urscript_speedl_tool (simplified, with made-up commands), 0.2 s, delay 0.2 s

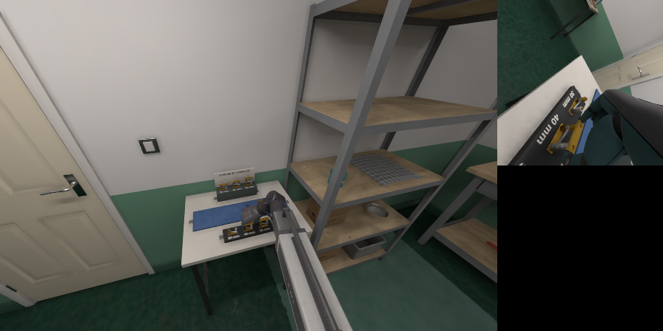R -1 716 566, -9 93 35, -96 1 -27, 26, tips 15 14 122, 15 77 123, 7 33 70, -8 28 64, -17 31 56. Base. Camera 783, 0 53 85, 100 0 0

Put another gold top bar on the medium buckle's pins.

speedl(in_tool([0.000, 0.000, 0.000, 0.00, 0.00, 0.00]), a=5)
rq_move(177)
set_thumb([0.001, -0.006, 0.000])
set_index([-0.001, 0.005, 0.000])
set_middle([0.000, 0.000, 0.000])
set_ring([0.000, 0.000, 0.000])
set_little([0.000, 0.000, 0.000])
set_base([0.000, 0.000, 0.00])
